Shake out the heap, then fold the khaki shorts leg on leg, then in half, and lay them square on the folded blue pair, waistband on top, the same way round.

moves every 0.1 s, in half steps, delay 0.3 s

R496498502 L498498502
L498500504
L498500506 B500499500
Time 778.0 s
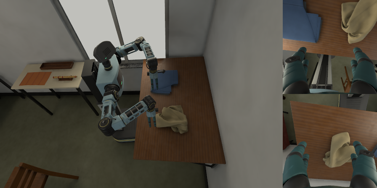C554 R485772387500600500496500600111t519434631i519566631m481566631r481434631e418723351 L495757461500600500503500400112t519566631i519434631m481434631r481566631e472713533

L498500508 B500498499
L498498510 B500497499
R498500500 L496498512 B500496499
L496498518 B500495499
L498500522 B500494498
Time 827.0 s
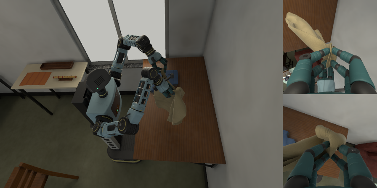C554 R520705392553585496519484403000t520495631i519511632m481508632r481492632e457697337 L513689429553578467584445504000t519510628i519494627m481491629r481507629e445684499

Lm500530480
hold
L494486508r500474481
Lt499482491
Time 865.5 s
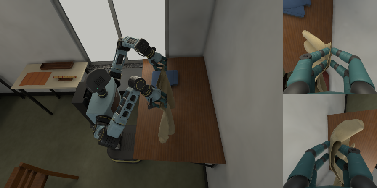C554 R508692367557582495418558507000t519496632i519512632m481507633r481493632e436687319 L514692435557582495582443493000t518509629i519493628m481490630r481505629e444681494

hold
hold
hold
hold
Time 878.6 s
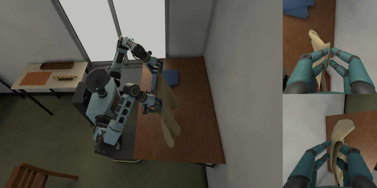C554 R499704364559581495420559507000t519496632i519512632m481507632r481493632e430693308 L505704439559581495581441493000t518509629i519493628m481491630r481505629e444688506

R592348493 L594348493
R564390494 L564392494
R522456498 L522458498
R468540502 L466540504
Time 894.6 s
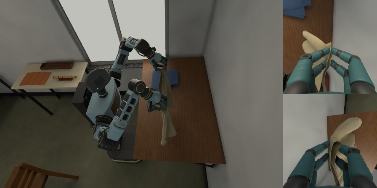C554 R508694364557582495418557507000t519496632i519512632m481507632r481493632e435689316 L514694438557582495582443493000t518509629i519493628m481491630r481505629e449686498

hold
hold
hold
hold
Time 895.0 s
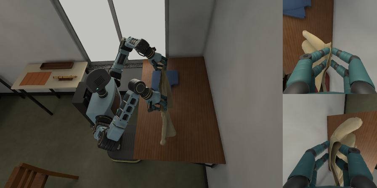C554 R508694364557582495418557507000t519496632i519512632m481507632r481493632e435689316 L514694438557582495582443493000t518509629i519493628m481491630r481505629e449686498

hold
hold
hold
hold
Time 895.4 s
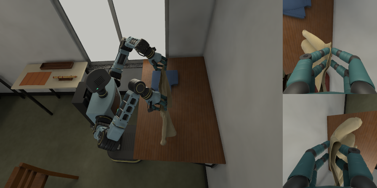C554 R508694364557582495418557507000t519496632i519512632m481507632r481493632e435689316 L514694438557582495582443493000t518509629i519493628m481491630r481505629e449686498

hold
R468498504 L468498504
R442498506 L442498506
R434498506 L434498508
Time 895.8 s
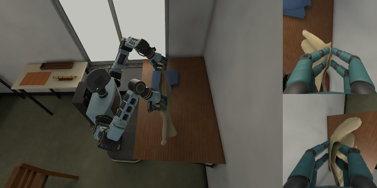C554 R508694364557582495418557507000t519496632i519512632m481507632r481493632e435689316 L514694438557582495582443493000t518509629i519493628m481491630r481505629e449686498

R460496504500500496500 L460496504500500496500
R570494494498500484500e520502512 L570494494498500484500e518502482
R692494483498500466500e560508540 L692494481496500468500e556508446
R786502474496500452500e596522565 L788502474496500452500e589524417
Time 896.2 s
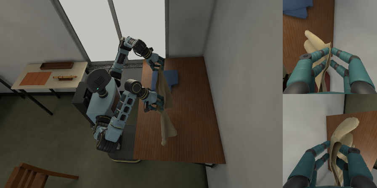C554 R501694364558582495419558507000t519496632i519512632m481507632r481493632e432689313 L507694439558582495581442493000t518509629i519493628m481491630r481505629e446686502

R820514468494500444500e611538581 L822516474496500444500e605542399
R776532470494500448500 L778532480496500448500e595554409
R704552475494500458500 L704552485498500458500
R610598487 L610598493
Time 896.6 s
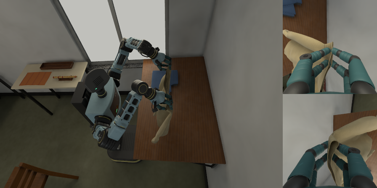C554 R529693362570572495429570507000t519496632i519512632m481507632r481493632e444692322 L535693436569572493571430495000t518509629i519493628m481491630r481505629e457689490

R534654494496500486500 L536654498500500486500
R460728504500500502500 L462728506500500500500m500531479
R404784509502500514500e475566398 L404782509500500512500e495548600
R356804515504500524500e469568402 L356804513502500524500e491550594
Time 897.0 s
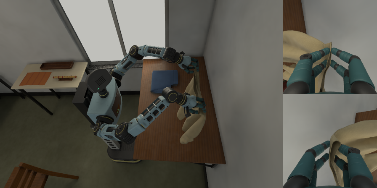C554 R562704359582557493443582505000t520496632i519512632m481507632r481493632e454700325 L569704433582557493557418495000t518509629i519494628m481491630r481505629e467697485

R326798517504500530500e471570418 L326796517502500530500e493554576
R310770517504500532500e476568436 L310770519502500534500e502558558
R308742517504500534500e486566452 L308742519502500534500e510576550
R318708517504500534500e492560466 L316708517502500534500e514578538
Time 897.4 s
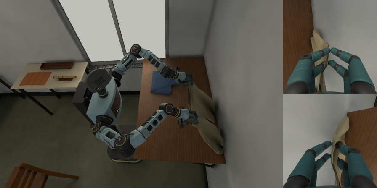C554 R549747360578562493439579505000t520496632i519512632m481507632r481493632e449710309 L555747434579562494561421495000t518509629i519494628m481491630r481505629e466704500

R330682517504500536500e498556478 L330680517502500534500e516574526
R342652515504500536500e502550486 L342650515504500534500e514568518
R350630513502500536500e504544490 L352628515504500536500e512570516
R364608509502500534500 L366608513504500534500
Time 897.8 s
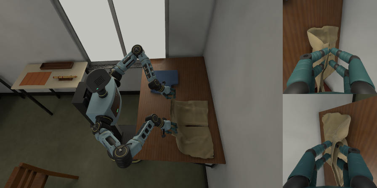C554 R519785363567574494427568506000t519496632i519512632m481507632r481493632e447720302 L525785437567574494574433494000t518509629i519494628m481491630r481505629e467716507

R378594509502500534500e502552490 L378594513504500534500
R390580509502500534500e502548492 L392580511504500534500
R400568509502500534500 L400568509504502534500e504544504
R408556507502500532500 L408556507504502532500e500550510
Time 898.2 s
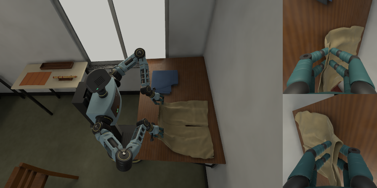C554 R496806365553585496416553507000t519497632i519512632m481507632r481493632e447728301 L502806439553585495585447493000t518509629i519494628m481491630r481505629e469726510

R416548507502500528500 L416546507502500528500e498544510
R424538507502500524500 L424538509502500524500e500528502
R432530506502500522500e494526494 L432530508502500522500e502516500
R444522504502500518500e490530490 L444522506502500516500e502512500
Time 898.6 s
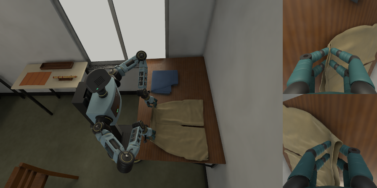C554 R480817366537593497408537508000t519497632i519512632m481507632r481493632e448733300 L486817440537593497593463492000t518509629i519494628m481491630r481505629e469733510

R456514504502500512500e488528488 L456514504500500512500
R472508502502500508500e492520496 L472508502500500508500
hold
hold
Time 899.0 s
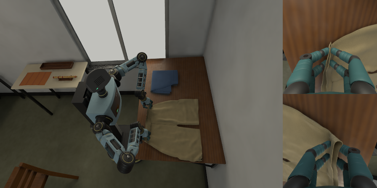C554 R469822367526596497404527508000t519497632i519512632m481507632r481493632e447738299 L476822441527596498596473492000t518509629i519494628m481491630r481505629e469736510

hold
hold
R498498500
hold
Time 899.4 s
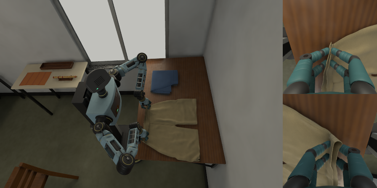C554 R467823367524597498403524508000t519497632i519512632m481507632r481493632e446739299 L473823442524597498597476492000t518509629i519494628m481491630r481505629e469736511

hold
L500500500
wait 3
R494504502500500504500t499526483i500462475m500463473r500536474 L492502500500500504500
R488506502500500508500t499519488i500469482m500471481r500529481 L488506502502500508500t500488494i500519489m500523486r500482488
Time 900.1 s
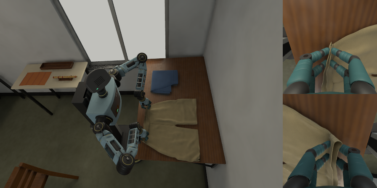C554 R467823367524597498403524508000t519497632i519512632m481507632r481493632e446739299 L474823441524597498597476492000t518509629i519494628m481491630r481505629e469736511

R482508502500500514500t499497496i500492494m500495494r500504494 L482508502502500514500t500503500i500499499m500502497r500502498
R480506502502500520500t499495499i500496498m500500498r500499498 L480506502502500520500t500509502i500489503m500492501r500512502
R478504502502500524500t499482500i500511500m500514499r500485500 L480504502502500522500t500521502i500476502m500478501r500524502
R480500502502500524500t500489501i500507501m500509500r500491501 L480500502502500522500t500511503i500485503m500486502r500516503
R484496502t500481499i500517500m500519499r500481499 L484496502502500518500t500515501i500483501m500483501r500518501
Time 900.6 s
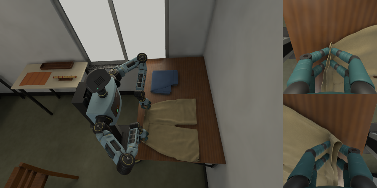C554 R465824367519598498402519509001t519494630i519511631m481508631r481492631e447739299 L472824442519598498598481492002t518511629i519492628m481490629r481508629e469736510

R488494502502500510500t500495500i500505500m500506500r500494500 L488494502t500504500i500494500m500494500r500506500
Rt500488500i500514500m500514500r500486500 L494494500500500504500t500509500i500490500m500491500r500509500
Rt500490500i500512500m500511500r500489500 L496496500
Rm500510500r500490500 Lt500505500
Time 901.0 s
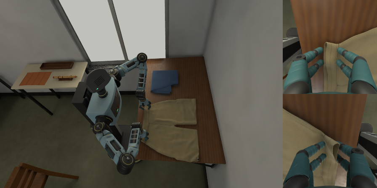C554 R462824368508600499401508509030t518476631i519522631m481523631r481477631e447738299 L469824442508600500599492492041t518529632i519472631m481472631r481529631e469736511

hold
hold
hold
hold
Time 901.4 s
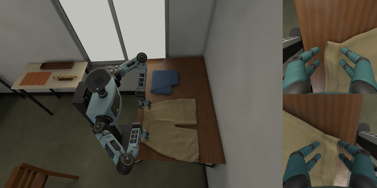C554 R462824368507600500401507509052t518466631i519534631m481534631r481466631e446738299 L468824442507600499599493492054t518535632i519465631m481466631r481535631e469736511

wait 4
R500500500
hold
hold
hold
R498496500 L498496500
R498490500 L496490500
R496482500 L496482500
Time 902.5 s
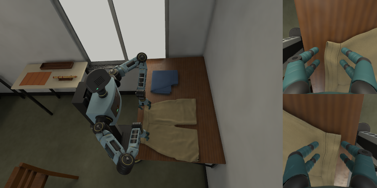C554 R462824368507600500401507509054t518465631i519535631m481535631r481465631e447738299 L468824442507600499599493492055t518536632i519465631m481465631r481535631e469736511

R496476500 L494476500
R496468502 L496468500
R496462502500498500500 L496462500e494476506
R498456502500496500500 L498456502500504500500
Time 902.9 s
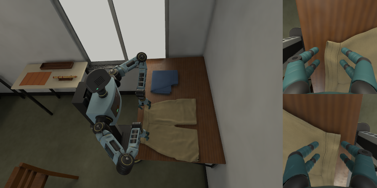C554 R462822368507600500401507509054t518465631i519535631m481535631r481465631e446737298 L468822442507600499599493492055t518536631i519465631m481465631r481535631e469735511

R500452502500492500500 L500454502500510502500
R502452504498482502500 L506452502502522502500
R508450506498472504500e502468506 L514450502502532504500
R514450512498466504500 L526450502502540504500
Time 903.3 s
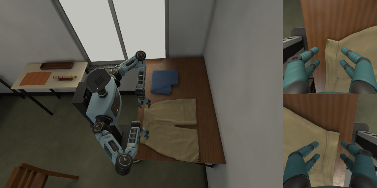C554 R462816368507600500401507508054t518465631i519535631m481535631r481465631e445735298 L468816442507600499599493491055t518536631i519465631m481465631r481535631e468732512

R522448516500464504500 L540448504502544504500
R530448522500462504500 L552448506502544504500
R534448526500462506500 L562446506502544504500
R540446530498462506500 L574446509502544504500
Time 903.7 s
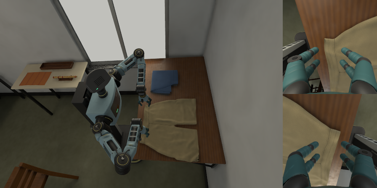C554 R464807369505600500401505490054t518465631i519535631m481535631r481465631e445730298 L471807442505600499595495471055t518536631i519465631m481465631r481535631e465727515

R546446532500464504500 L580446509502544504500e500478492
R544450532500466504500 L578450509502542504500e504480490
R540456530500470502500 L572456506500536504500e506482488
R532464524500476502500 L558464504500528502500
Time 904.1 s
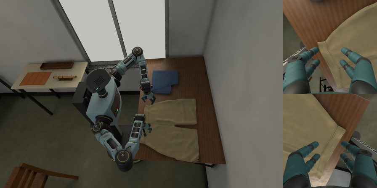C554 R470799374502600500405502470054t518465631i519535631m481535631r481465631e449726302 L483799444502600499586498448055t518536631i519465631m481465631r481535631e463724516

R524472518500482502500 L546472504500520500500
R514482512 L528482502500512500500
hold
R502496502
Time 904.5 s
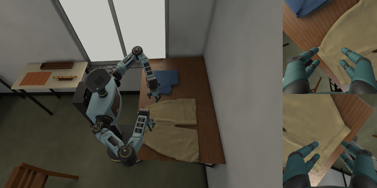C554 R476793378500600500410500456054t518465631i519535631m481535631r481465631e452723307 L493793445500600500575500434055t518536631i519465631m481465631r481535631e464722514

hold
hold
hold
B501502496
B503509484
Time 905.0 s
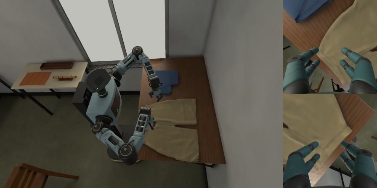C554 R477792379500600500411500454054t518465631i519535631m481535631r481465631e453722308 L495792445500600500574500432055t518536631i519465631m481465631r481535631e464721514

B506519468
B510528452
B513534441
B515538434
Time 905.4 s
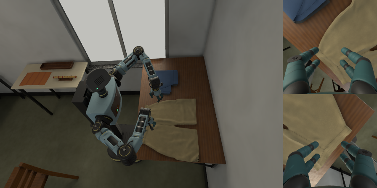C554 R476792378500600500409500459054t518465631i519535631m481535631r481465631e450722308 L498791443500600500570500429055t518536631i519465631m481465631r481535631e471721514

B515539431
B514537434
B512532443
B510526455
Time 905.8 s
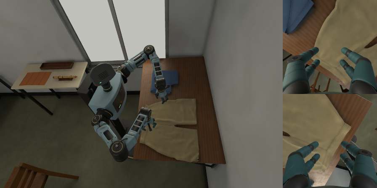C554 R477792378500600500403500476054t518465631i519535631m481535631r481465631e437722314 L510792438500600500556500417055t518536631i519465631m481465631r481535631e496721511

B506517470
B503507487
hold
hold
